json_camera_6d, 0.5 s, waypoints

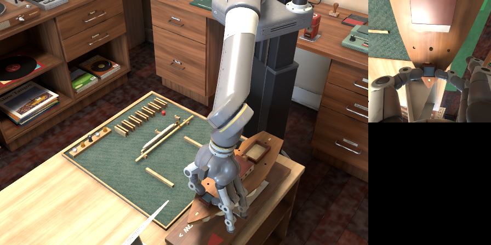R 64 200 1044, -13 78 61, 76 48 -44, 26, tips 0 -27 158, 30 95 176, 0 22 160, -30 96 176. Base. Camera 1806, -2 -76 -64
{"arm": {"position": [0.064, 0.200, 1.044], "rotation": [0.634, -0.409, 0.656, 0.762, 0.477, -0.439], "gripper": 0.026, "thumb": [0.000, -0.027, 0.158], "index": [0.030, 0.095, 0.176], "middle": [0.000, 0.022, 0.160], "ring": [-0.030, 0.096, 0.176]}, "base": [0.000, 0.000, 0.000]}

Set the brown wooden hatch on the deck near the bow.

{"arm": {"position": [0.067, 0.202, 1.046], "rotation": [0.639, -0.494, 0.590, 0.769, 0.396, -0.501], "gripper": 0.011, "thumb": [0.000, -0.021, 0.156], "index": [0.030, 0.095, 0.177], "middle": [0.000, 0.013, 0.156], "ring": [-0.030, 0.096, 0.176]}, "base": [0.000, 0.000, 0.000]}
